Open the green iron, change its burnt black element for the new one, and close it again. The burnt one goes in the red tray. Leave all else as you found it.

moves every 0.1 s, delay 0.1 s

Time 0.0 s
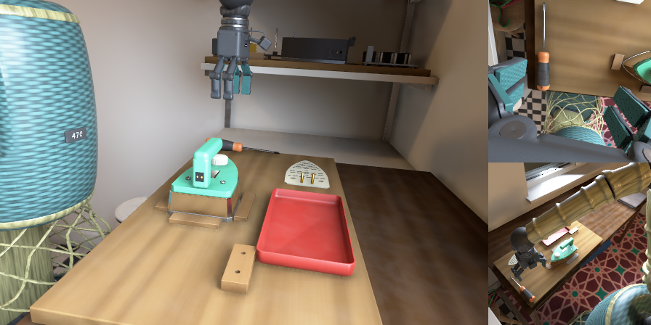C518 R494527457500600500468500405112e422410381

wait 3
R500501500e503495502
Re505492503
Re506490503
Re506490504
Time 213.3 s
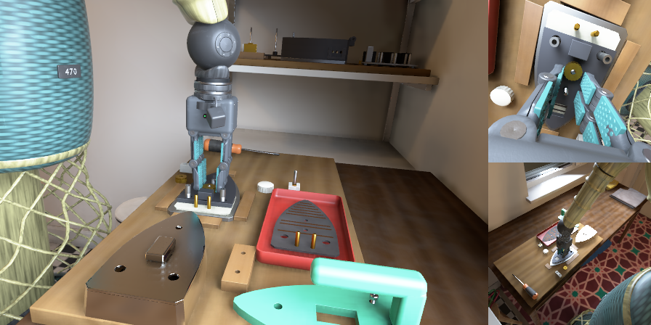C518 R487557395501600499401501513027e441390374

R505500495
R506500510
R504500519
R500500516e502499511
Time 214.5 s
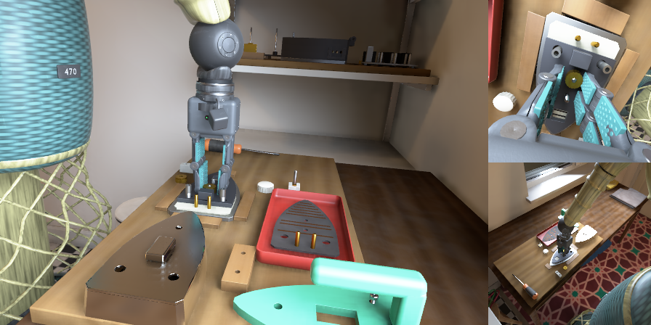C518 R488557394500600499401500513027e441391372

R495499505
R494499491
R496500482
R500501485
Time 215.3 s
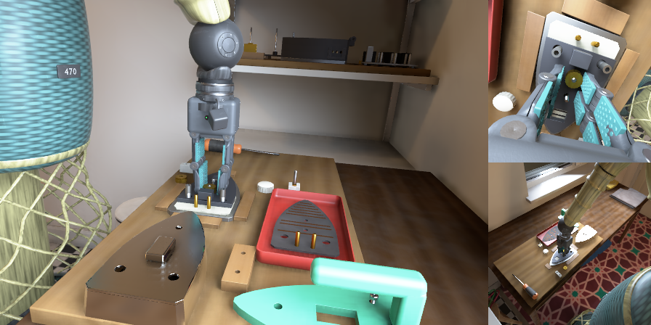C518 R488557394500600499401500513027e441391372

R496499496500490499500
R496500492500487500500
R497501496500488500473
R499500500500493500500
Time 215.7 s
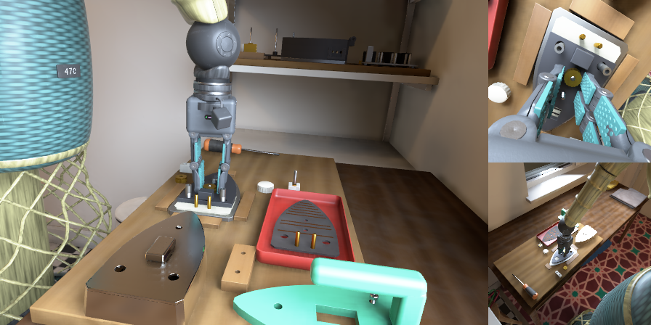C518 R487557393501600499400501498027e441391371

hold
hold
R500499500500501500500
R501499500500510500500
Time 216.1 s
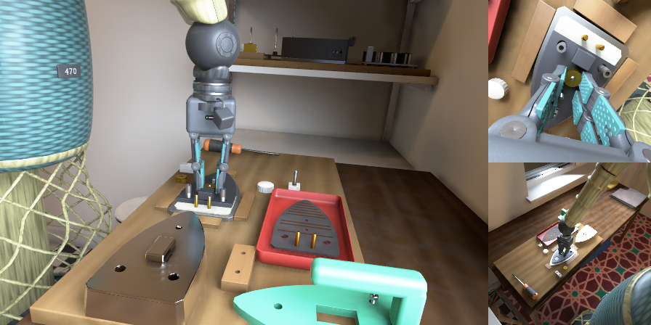C518 R487557393500600499400500494021e441391369

R503499500500521500500
R503500500500525500500e501498514
R503500500500524500500
R502500500500516500500
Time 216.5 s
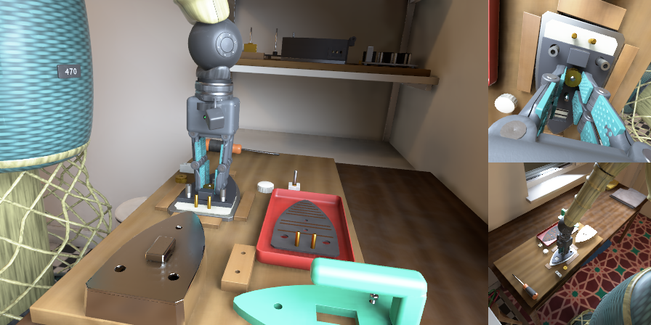C518 R488557393500600499403500522021e441390373

hold
hold
R500500500500501500510
R500500500500501500506
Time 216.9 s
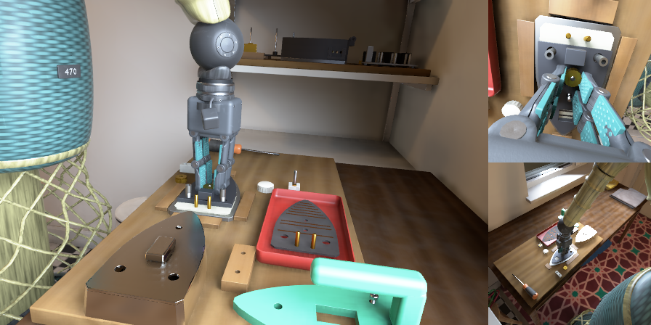C518 R489557393500600499405500531021e441390375

hold
hold
R500498500
R500490500
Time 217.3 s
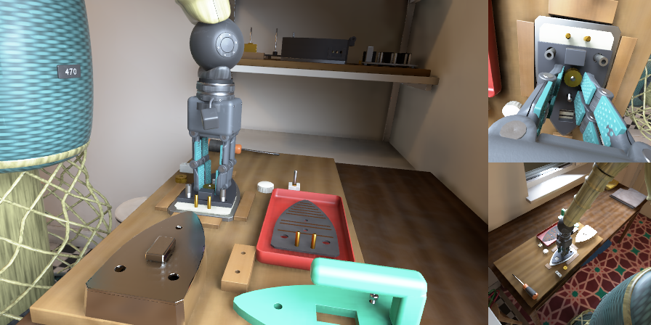C518 R489557393500600499405500531028e441390376

R498482503
R490482514500497500500
R481487526500494500507e487487515
R475493533499493500500e490488523
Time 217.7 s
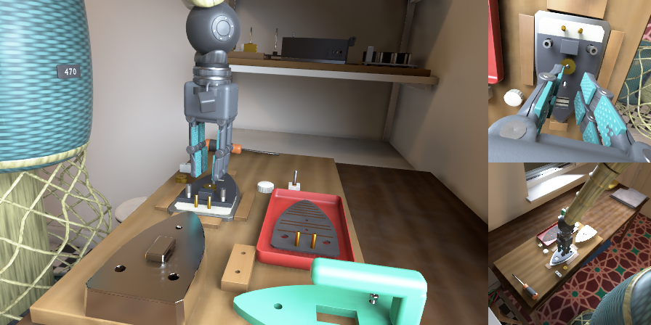C518 R486550397500600499404500529028e436386376

R474498535499493500500
R475502532500494500500
R478505528501494500500
R485507520501496500500
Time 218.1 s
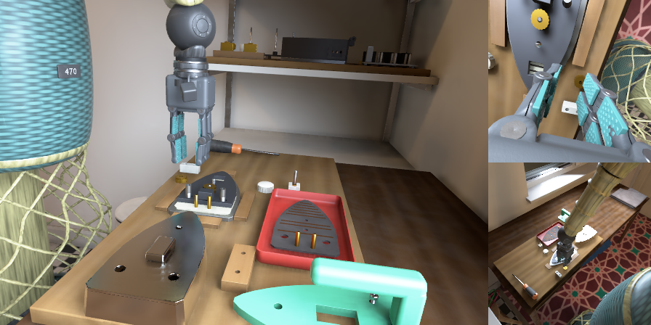C518 R475550412501600498402501519035e433382389

R492509512500498500500
R496506505
R499502501501499501500
hold
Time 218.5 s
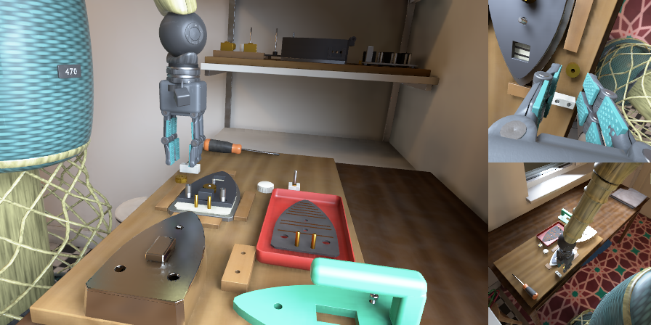C518 R472553416501600498401501516035e434382397

R500500500
hold
hold
hold
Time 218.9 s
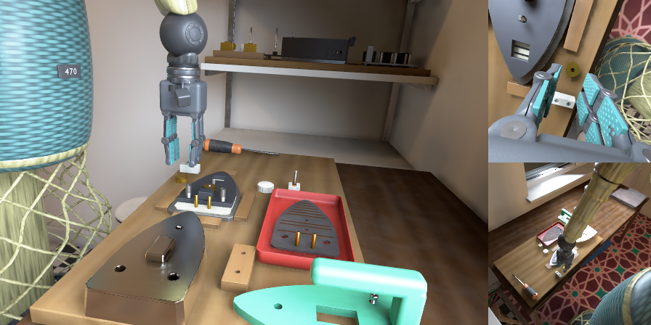C518 R472553416500600499401500515035e435383395

R500500500
hold
hold
hold
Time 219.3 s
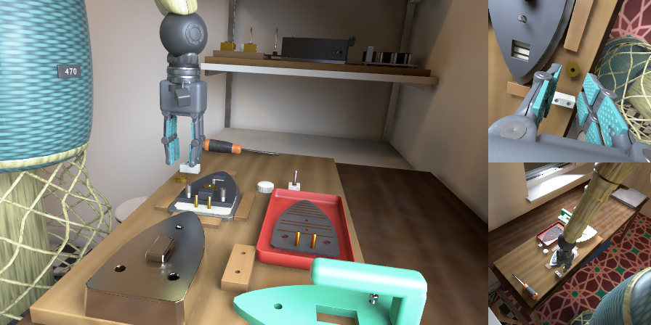C518 R472553416500600499401500515035e435383395

R499507500
R499515501
R500520501
R500519501
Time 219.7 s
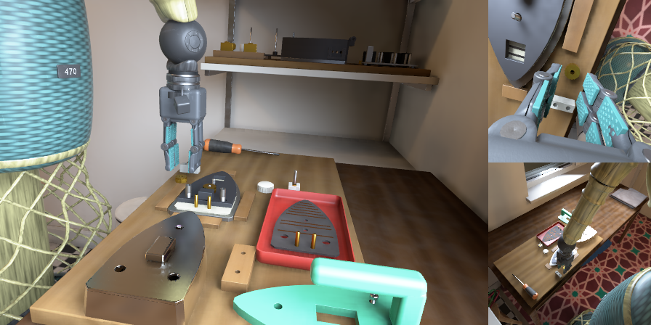C518 R471556416500600499401500515035e437384397

R500512500
R500505500
R500501500
hold
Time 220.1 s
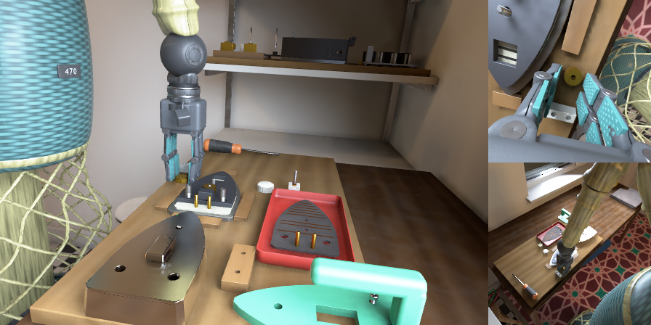C518 R471562417500600499401500515035e442388401

hold
R500500500500500500466
hold
hold
hold
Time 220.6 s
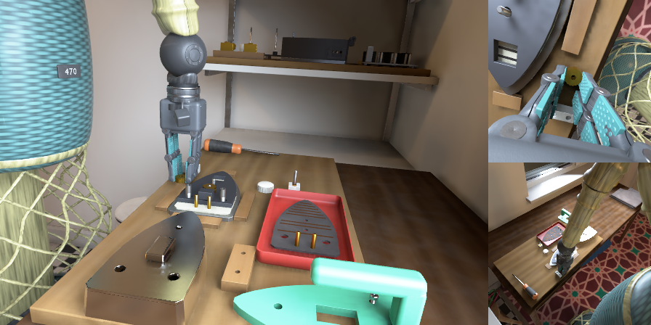C518 R471562416500600499401501515021e442388401

R500499500
R500494500
R502487499e490492490
R509483493e489491479
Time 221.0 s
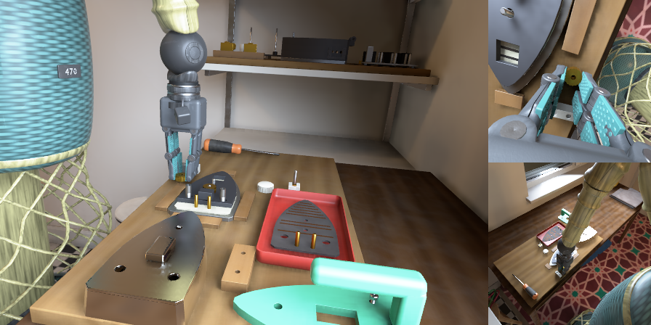C518 R472560416500600499401501515021e441388400

R517482485e491493469
R526485479e496498464
R529489476e500503464
R528494477500499500500e502505470
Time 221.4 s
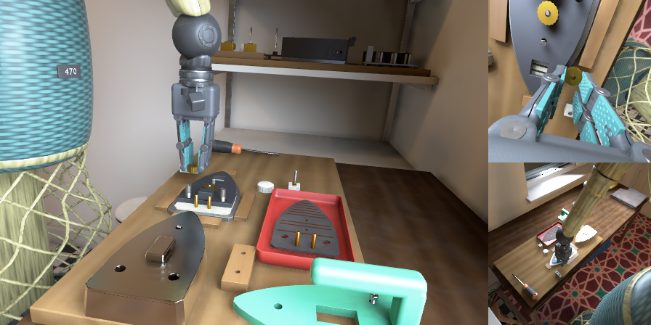C518 R480553409500600500401500515021e437385388

R523497481e503506479
R515500488e504505489
R508503494e505504497
R503503498e504502502
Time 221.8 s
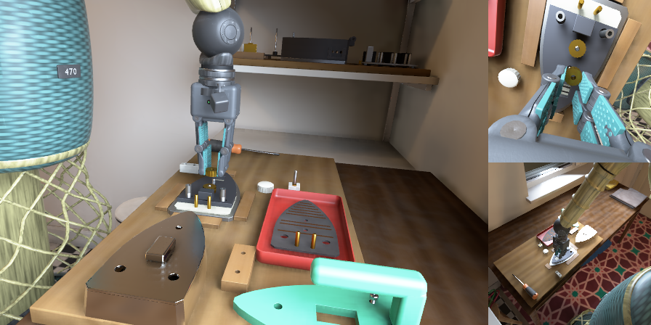C518 R489552402500600500401500514021e439387377

R501501500e501501502
Re500500501
hold
hold
R500500501
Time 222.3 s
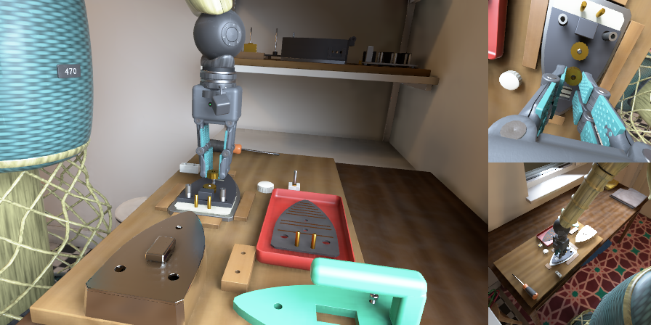C518 R489553402500600499401500514021e440388377

R500501501
hold
R500501500
R500504500
R500507500
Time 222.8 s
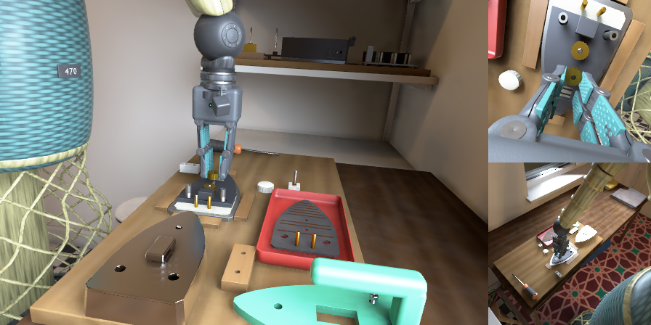C518 R489553402500600499401500514021e440388377

R500507500
R500505500
hold
R500501500
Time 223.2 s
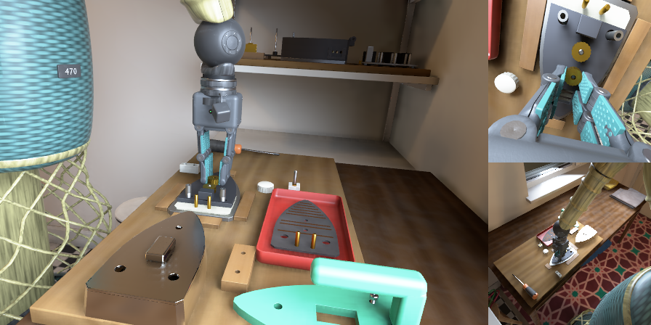C518 R489556402500600499401500514021e442390379

hold
hold
R500501500500500500510
R500501500500500500505
hold
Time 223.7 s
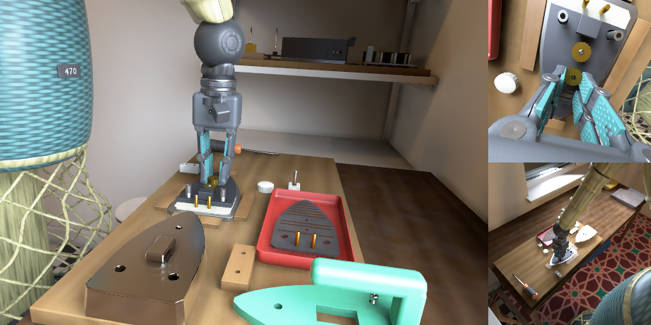C518 R489556402500600499401500514026e442390379

hold
R499500504
R498501511
R497501504
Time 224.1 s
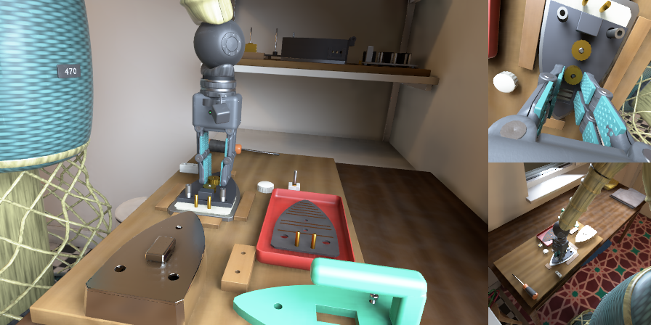C518 R489556403500600499401500515027e442390379

R496501484e496500487
R497500475500500500500e496501479
R501500483e499502485
R506500504
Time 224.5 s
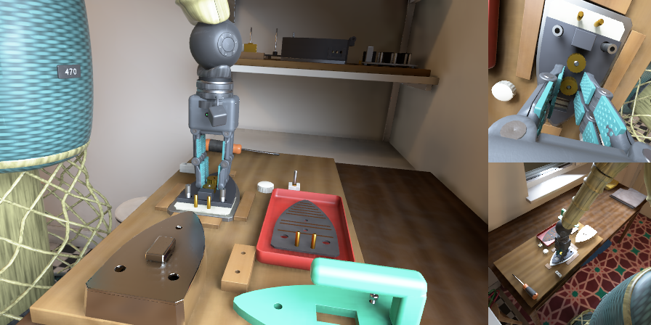C518 R488557397501600499401501514027e442390377

R507500525
R503499527
R498499515
R493500496
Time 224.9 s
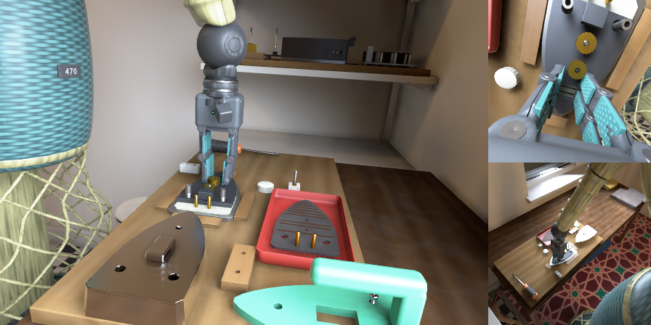C518 R490557405500600499401501514027e443391381

R493500477e495499481
R497500473e495500476
R502500483e499502485
R506500505e503502502
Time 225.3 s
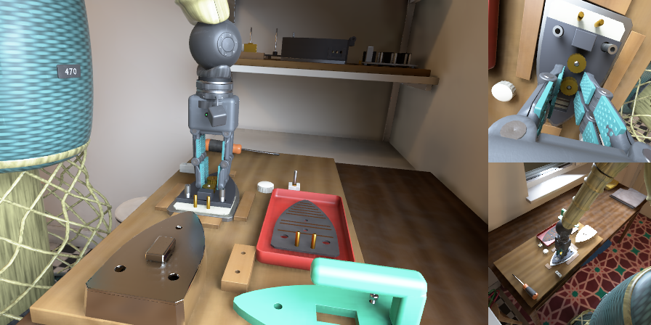C518 R488557397501600500401501514027e442390376

R507500525e506502518
R503500528e505501521
R498500516
R494500495
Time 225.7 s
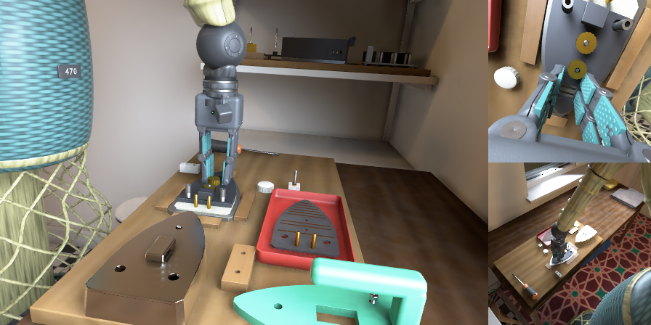C518 R490557405501600499401501514027e443391381

R493499476
R497499473
R502499484
R506500505
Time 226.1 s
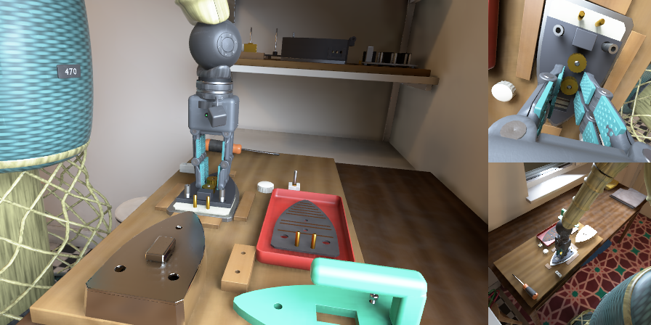C518 R488557397501600500401501514027e442390376

R507500525
R504500528e505501519
R498500515
R493500495
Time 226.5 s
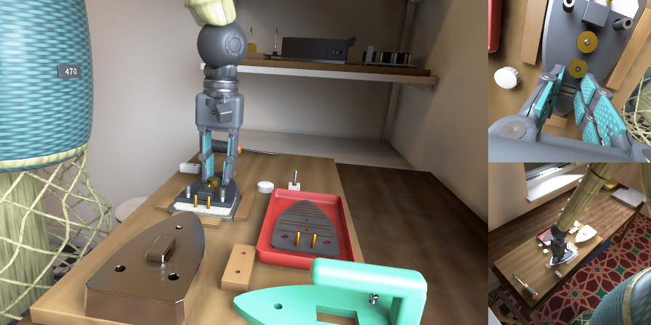C518 R490557405500600499401500514026e443391381

R493499477
R497500474
R502500484
R506500505
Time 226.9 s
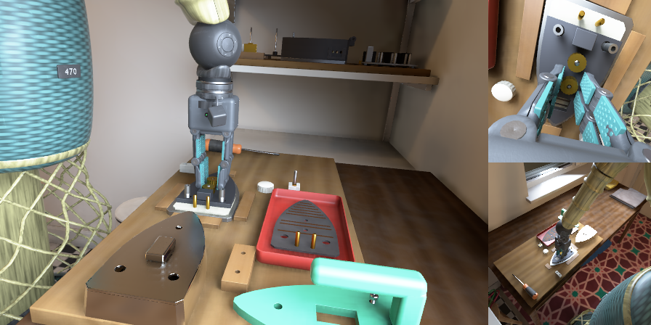C518 R488557397501600500401501514027e442390377

R507500524e506502516
R504500527e505501519
R498500516e501499512
R494500496
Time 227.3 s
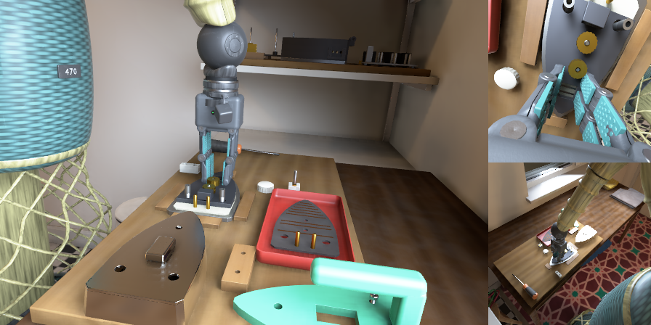C518 R490557405500600499401500514027e443391381

R493499477
R497499474
R502500484
R506500504
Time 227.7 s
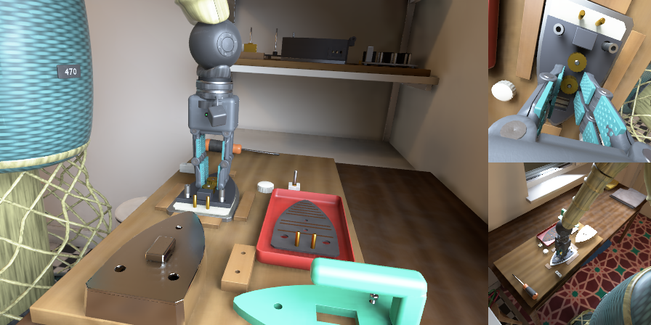C518 R488557397501600500401501514026e442390377

R507500524
R505500527e506502519
R504500516
R501500504
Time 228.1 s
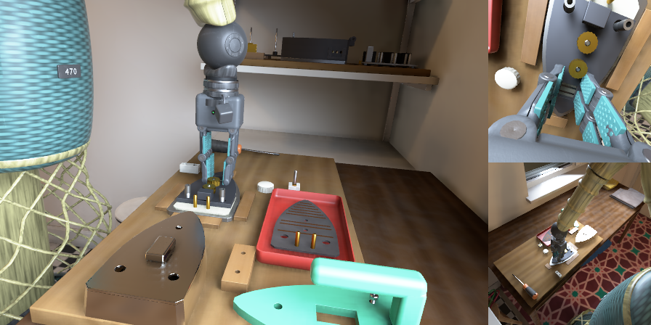C518 R490557405500600499401500514026e443391381

hold
hold
hold
R497500500
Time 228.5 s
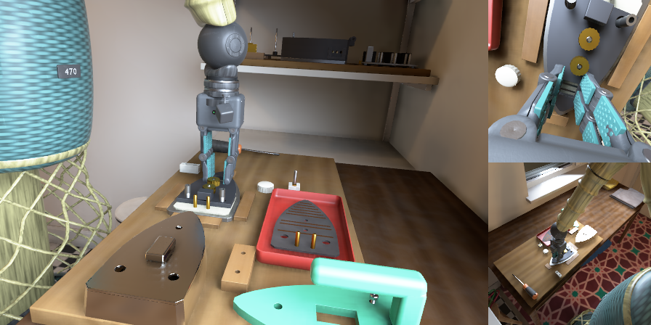C518 R490557405501600499401501514027e444391381

R493500497500501500500
R492499484
R495499473
R499500478
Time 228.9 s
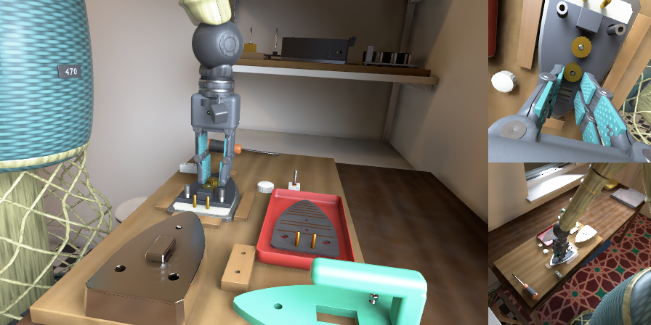C518 R489557403501600499401501515027e442390380

R504500493
R507500515e505503508
R506500529e506502519
R501500522e503500518
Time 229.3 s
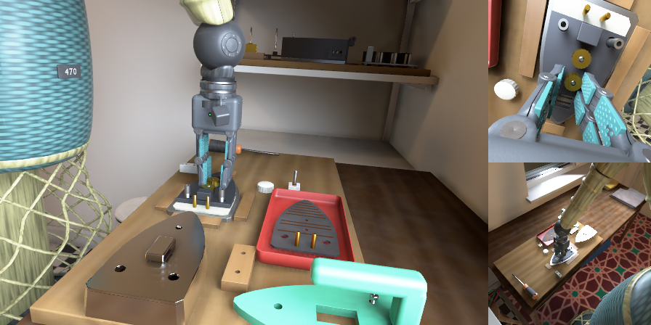C518 R489557399500600499401500515027e442390377

R496500506e499498507
R493500486e496498490
R494500473e494498479
R499500478e497500482
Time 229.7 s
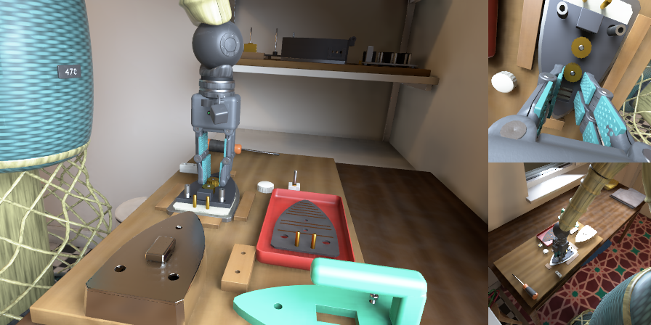C518 R488557401501600499401501515027e442390380

R504499493e501502493
R507500515e505502510
R506500528e506502521
R501500523e503500518
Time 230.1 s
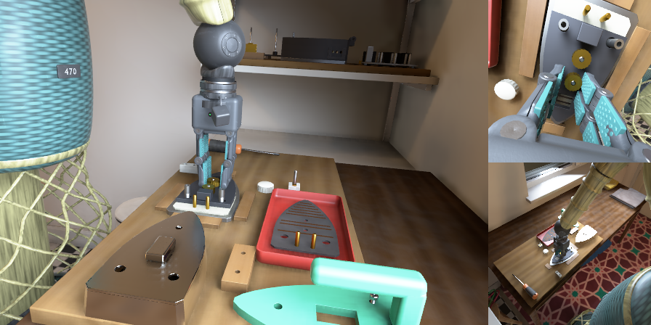C518 R490557401500600499401500515027e442390377

R496500507
R493500486
R494499472
R499500477
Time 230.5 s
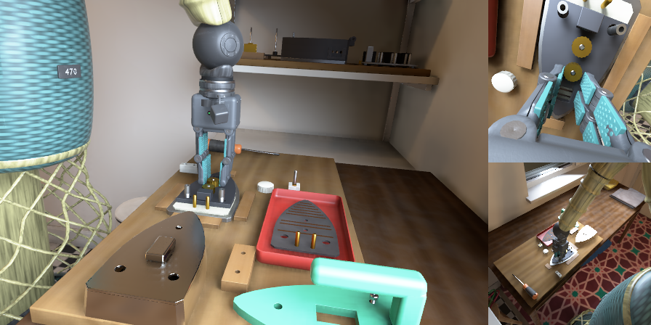C518 R488557401501600499401501515027e442390380

R504500493
R507500515
R506500529e506501520
R501500523e503500516
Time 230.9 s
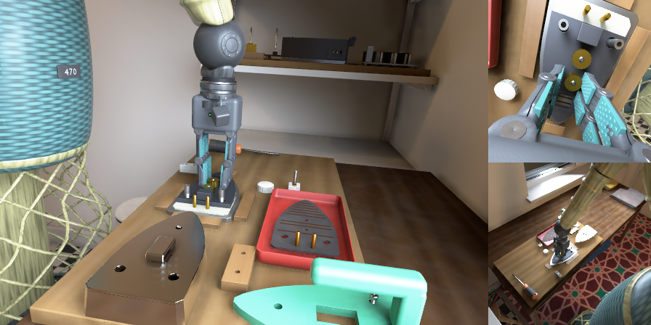C518 R490557401500600499401500515027e442390378

R495500507e499498506
R493499486e495497490
R495499472e494498479
R499500477e497500482
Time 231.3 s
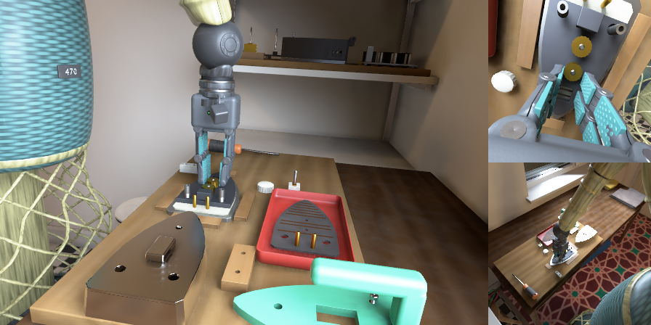C518 R488557401501600499401501515027e442390380

R504500494e501502493
R507500515e505502510
R506500528e506501522
R501500523e503499519
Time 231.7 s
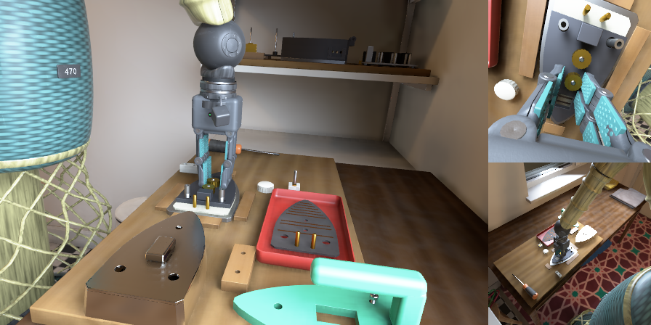C518 R490557401500600499401500515027e442391377

R496499507
R493499486
R494500472
R499500477
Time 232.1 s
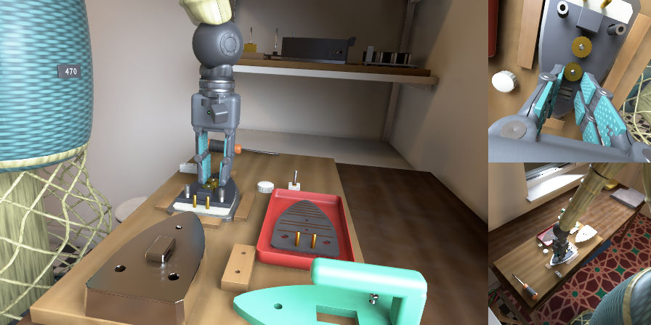C518 R488557401501600499401501515027e442390380

R504500493
R507500515e505503509
R506500529e506502520
R501500523e503500518
